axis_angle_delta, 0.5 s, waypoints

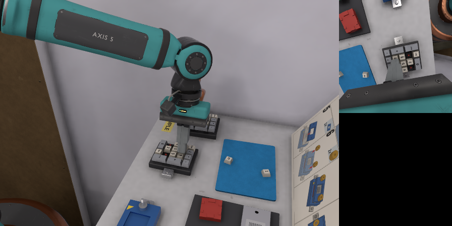R 627 104 48, -6 -20 -98, -97 26 0, 0. Camera 623 -497 566, -4 82 -57, 100 3 -1

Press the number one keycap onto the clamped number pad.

position: 9.7 -1.5 3.8; rotation: 0.01 -0.02 1.00 9.9; gripper: 2.3
